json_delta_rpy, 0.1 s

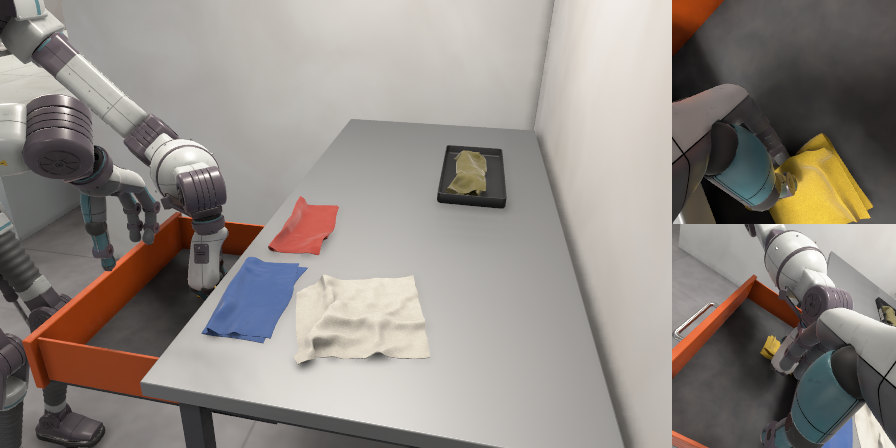R 656 -294 1004, -1 1 -100, -1 100 1, 70, tips 21 13 153, 30 103 155, 5 103 154. L 698 -48 765, 12 53 -84, -8 85 53, 2, tips 21 -42 153, 24 -74 155, 9 -55 87. Base. Camera 1188 -982 1435, -22 87 -44, 97 24 0

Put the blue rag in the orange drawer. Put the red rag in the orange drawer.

{"right": {"grip": 0.59}, "left": {"position": {"x": -0.2, "y": 0.8, "z": 1.6}, "grip": 0.08, "thumb": {"thumb_x": -0.4, "thumb_y": 3.3, "thumb_z": 0.6}, "index": {"index_x": -0.4, "index_y": -3.3, "index_z": 0.6}, "middle": {"middle_x": 0.0, "middle_y": 0.6, "middle_z": 1.9}}}
